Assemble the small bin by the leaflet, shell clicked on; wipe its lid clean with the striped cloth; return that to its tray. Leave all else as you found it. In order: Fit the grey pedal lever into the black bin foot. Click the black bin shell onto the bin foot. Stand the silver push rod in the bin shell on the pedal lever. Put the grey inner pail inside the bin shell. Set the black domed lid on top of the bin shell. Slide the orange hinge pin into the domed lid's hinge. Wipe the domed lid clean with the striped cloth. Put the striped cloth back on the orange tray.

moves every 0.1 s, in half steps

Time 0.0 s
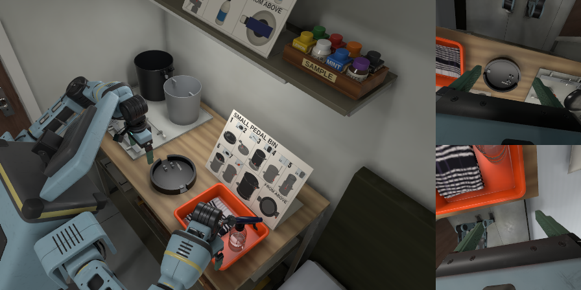C546 R500752370499600500565501424110e462712305 L439728457501600500434500575110e379694502

hold
R500496500 L500496500
R500488500e498486500 L500488500e508506502
R498478500e496472499 L498476500e512504502
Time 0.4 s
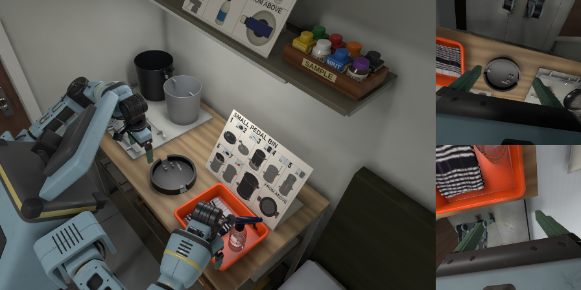C546 R500750370499600500565501424110e462711305 L439726457501600500434500575110e380695502

R500466500e494458499 L500466500e510494500
R500458500e494450501 L500458500e509484496
R500448500500500498500e492446500 L500450500e507478493
R500450500e494448501 L500450500502500498500e506476493
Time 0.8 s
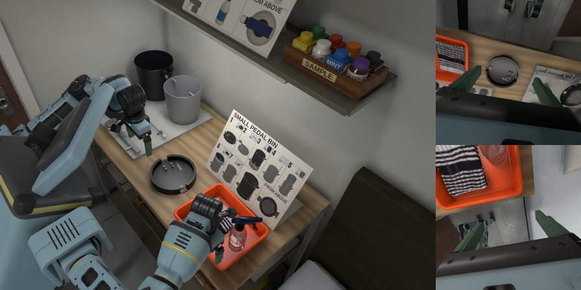C546 R500740370500600500565500424110e461701305 L438716457501600500434500575110e382692501

R500456500e494450501 L500456498e505474495
R500458500e496450501 L500458500500500500500e503470495
R500456500e494450501 L500456500e501466494
R500458502e496452501 L498460500e501468494
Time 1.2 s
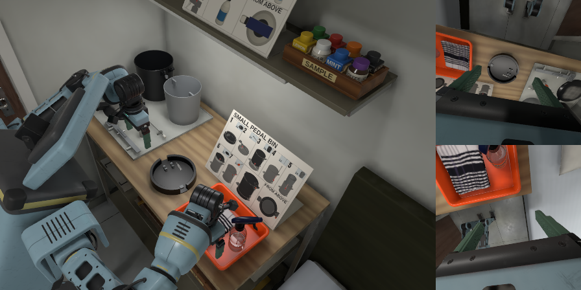C546 R500730370500600500565500424110e460689306 L438707457501600501434500575110e383685500

R500460500e496454501 L498460500e501470494
R500460500e494454499 L500458500e501468494
R500458500e494452499 L500458500e502466492
R500460500502500500500e494452499 L500460500e499466494
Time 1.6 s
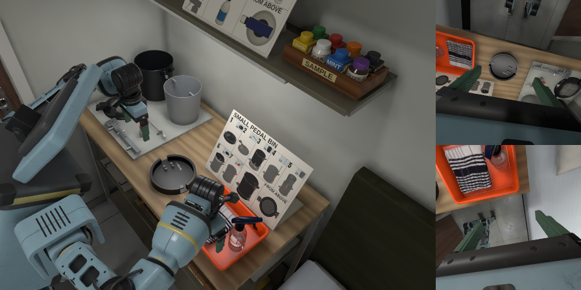C546 R500721370500600501565500424110e459679306 L438697457501600501434500575110e383678498

R500460500e494452499 L500460500e499466494
R500454500e494448501 L500456498500500498500e498462491
R500458500e494448501 L500460498e495462493
R498460500e494448501 L500460500e493460493
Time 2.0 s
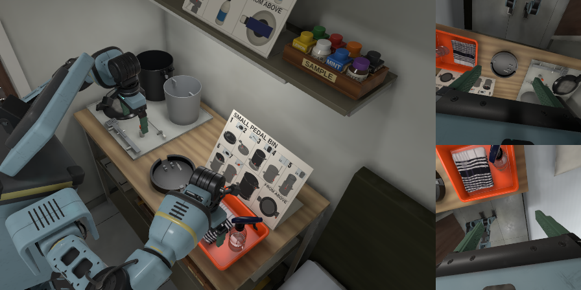C546 R500713369500600501565501424110e457668306 L438689456502600501434501575110e382670497

R500462500e494448501 L500460502e494460491
R500460502e493446503 L500460500e492460490
R500462502e493446503 L500464500e492462488
R500468500e495446503 L500468500e492464488
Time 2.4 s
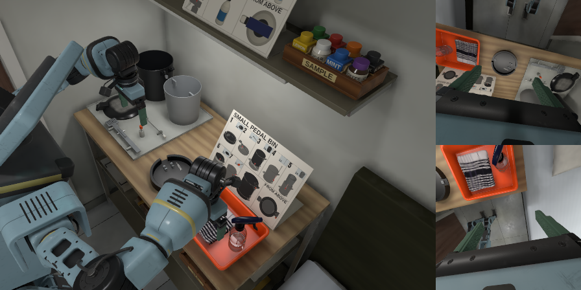C546 R500703370500600501565501424110e456656307 L438680456502600501434501575110e381661495

R502478500e497446504 L502478502500500502500e490468490
R502490502498500502500e499462506 L504490503e493480493
R502502502 L504504503498500502500
hold
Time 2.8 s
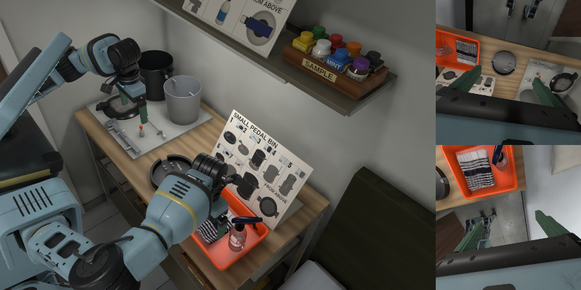C546 R500703370499600499565501424110e456648308 L439680457500600499434500575110e379658493

hold
L498492498
hold
B501500499
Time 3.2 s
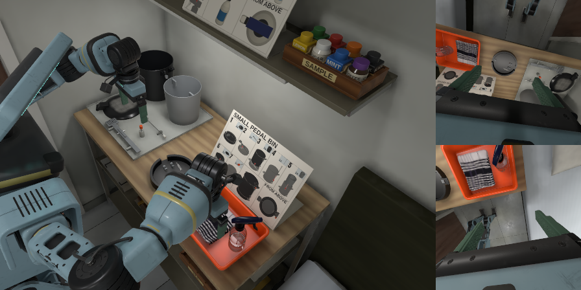C546 R500702370499600500565501424110e456648308 L439679457500600500434501575110e379658493

B510498490
B525495475
B539491461
B549489452
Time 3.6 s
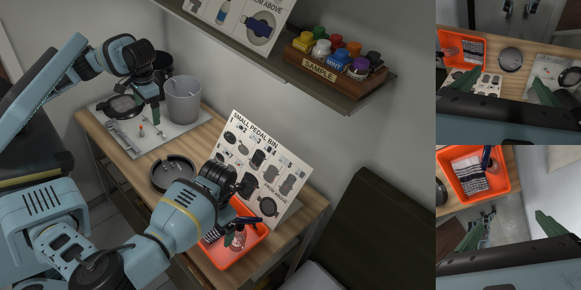C546 R508702363500600500558500419110e458649305 L454678455501600500441501581110e394658496

B551488449
B548489452
B538491462
B524495476
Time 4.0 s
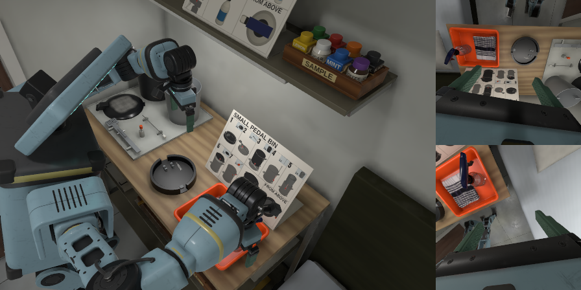C546 R521702351499600500547501412110e463649300 L480679449500600500452500588110e427658498

hold
hold
hold
hold
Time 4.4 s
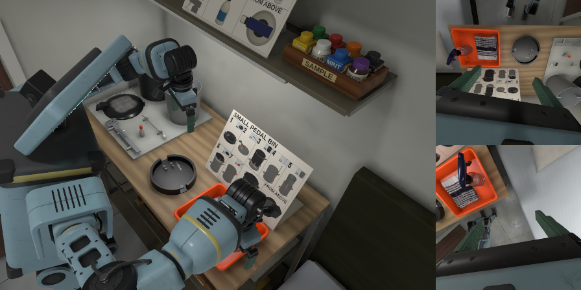C546 R520701350499600500547501412110e464648300 L479678449501600500453501588110e430658497

hold
hold
hold
hold
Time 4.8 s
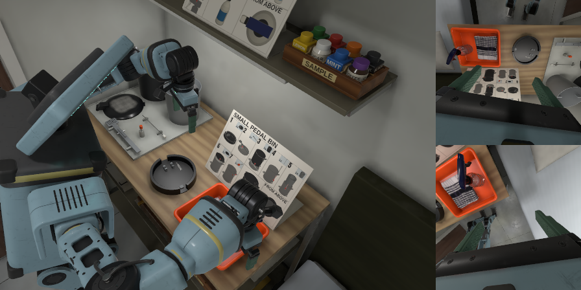C546 R521702350499600500547501412110e464649300 L480679449500600500453501588110e430658498

hold
hold
hold
hold
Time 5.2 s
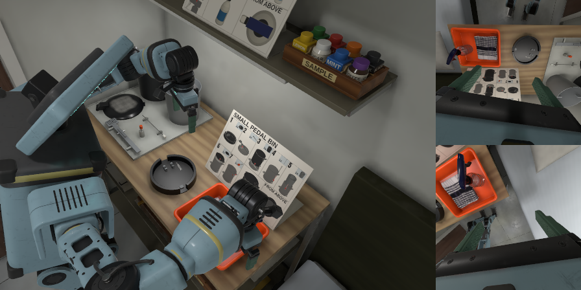C546 R521702350499600500547501412110e464648300 L480679449500600500453501588110e430658498

R498500498502502500500
R497502493
R496506489504504501500e492504490
R496508489504504501500e488504487
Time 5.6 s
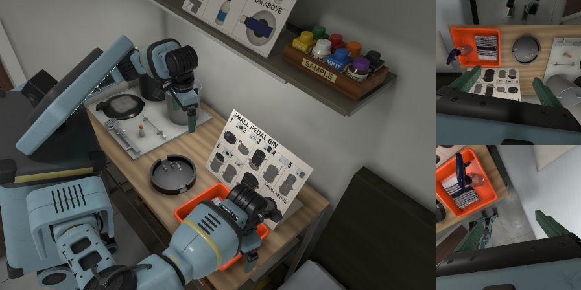C546 R520703349499600503545503411110e463649298 L480678449501600500453501588110e430658498

R494508489506506501500e487508485
R493510486508508502500e485514483
R493512486508508502500e484516480
R491514486510506502500e484520478
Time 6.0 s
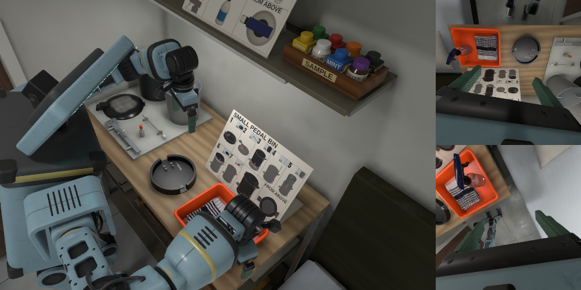C546 R518705346498600508540508409110e460652295 L480679449500600499453501588110e430658498

R490516488510506502500e482522476
R487522491512508502500e484522478
R487524495514508503500e484528478
R486524499515506505500e484534476
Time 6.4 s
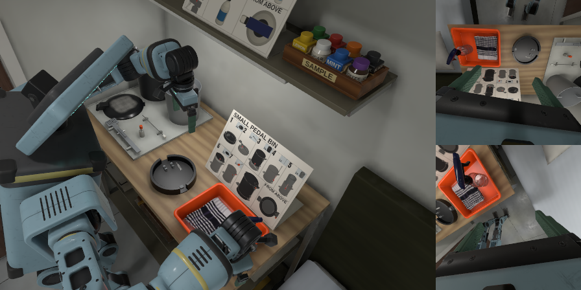C546 R516710345497598518535518408110e456658290 L480679449500600499453501588110e430658498

R485526505515506505500e490536480
R485528511515506505500e491536482
R484530517517504506500e495542485
R483530525519502506500e497544487
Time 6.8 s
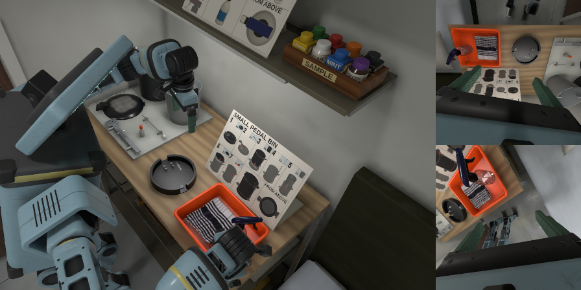C546 R512716348494595531531531410110e454666286 L480679449500600500453501588110e430658498

R483526531519500506500e498540489
R482528539517498508500e509544496
R481524545517496508500e511540498
R481522551517496506500e512540500
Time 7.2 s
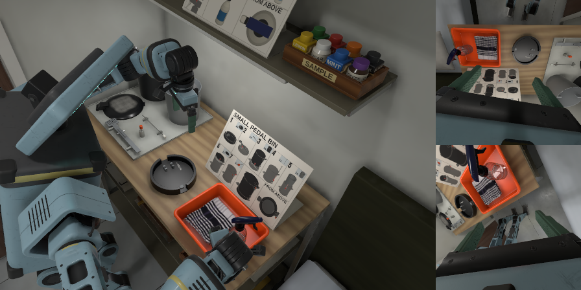C546 R508722357488590543531544416110e455675284 L480678449501600500453501588110e430658498

R481518553517496506500e514538503
R478516557515492507500e519536506
R475512560515490507500e522528511
R475510560513490505500e523524515
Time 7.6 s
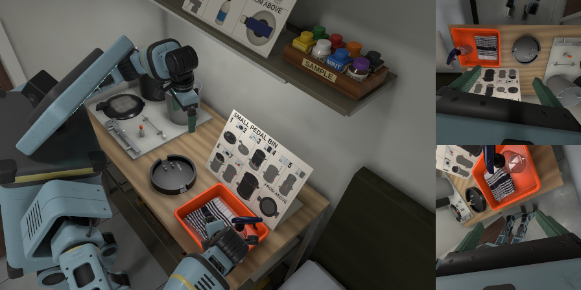C546 R504725370481583552534555424110e459683286 L480678449501600500453501588110e430658498

R476506558511490504500
R474502558511490504500
R475500554509490504500e527518518
R473500552507488504500e527510518
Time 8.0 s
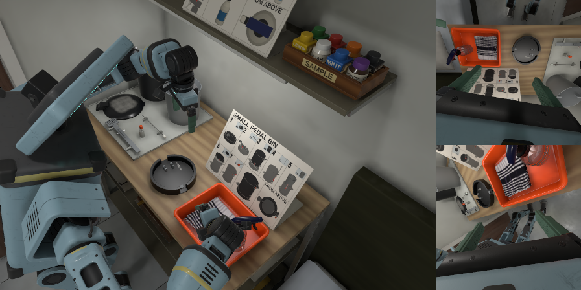C546 R498725383475579556538561431110e465688289 L480678449501600500453501588110e430658497

R474496548505488503500e529498520
R475498544504490503500e527494520
R475496540504490501500e521494517
R475498534502490500500e519496516
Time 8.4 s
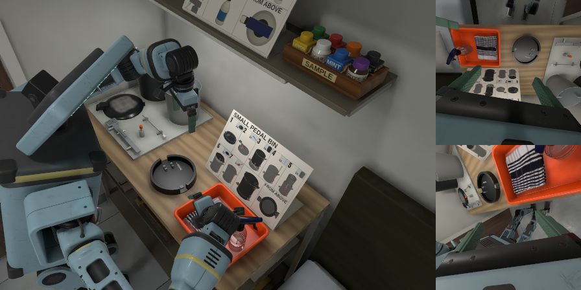C546 R493725392469577555543563435110e470687294 L480678449501600500453501588110e430658498

R478498528502492500500e517494516
R480498527500492500500e519494518
R483496521500494500500e515494515
R484496517500494500500e511492508
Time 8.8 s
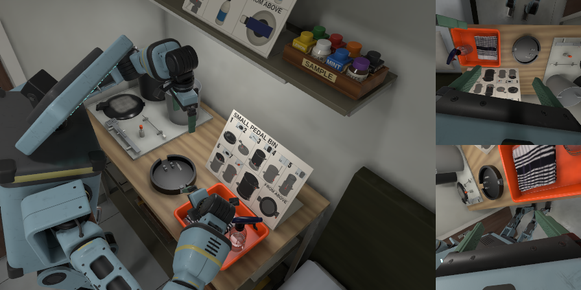C546 R489724397466577554546563438110e474686297 L480678449501600500453501588110e430657497

R487500514e509492508
R489498512500496500500e507494506
R492498509e505494505
R495500505
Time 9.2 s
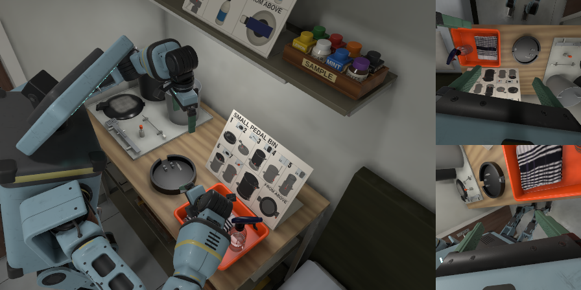C546 R486724399465578552548563439110e476684298 L480678449500600500453501588110e430658498

hold
R500500500500498500500
R500500500
hold
hold
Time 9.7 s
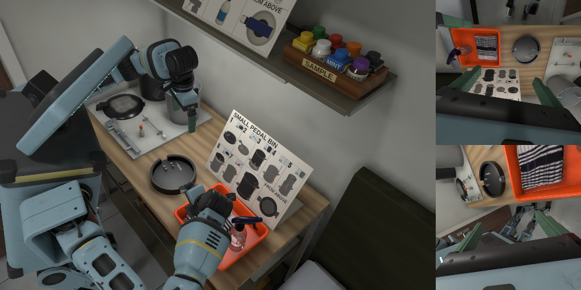C546 R486724400465578552548563439110e476684299 L480678449501600500453501588110e430658498

hold
L502500500
L508502502501500496500
L515506505500500492500
L521506508498500489500
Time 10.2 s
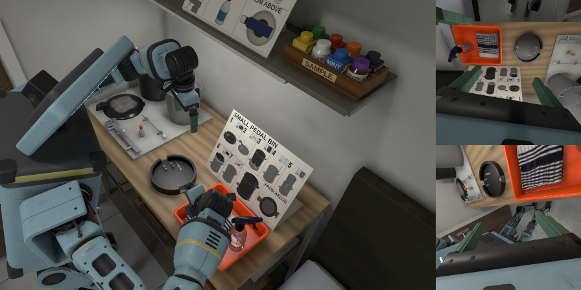C546 R486724400465578552548563439110e476684299 L482679449504600500453502588110e430658498

L527508510499498485500
L534508511500498482500
L541508517501500478500
L547508520501502474500
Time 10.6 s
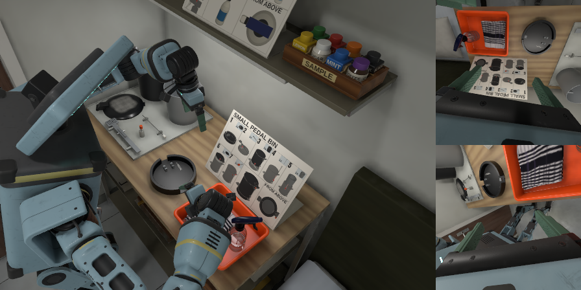C546 R486724400465578552548563439110e476684299 L490681453519598499453510588110e430660501

L552506523504502470500
L558502526505502466500
L564498527506504462500
L565494532506506460500
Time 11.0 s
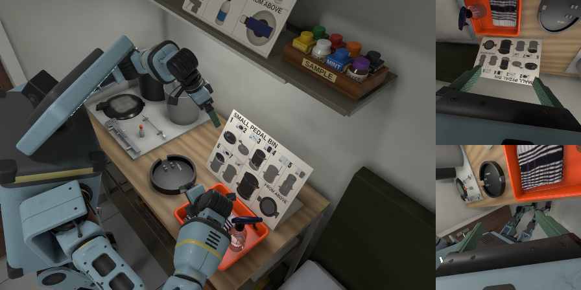C546 R486724400465578552548563439110e476684299 L503681458544590502459518590110e428662505

L566488534509508457500
L566482536514510454500
L564476536516514452500
L560470535520516451500
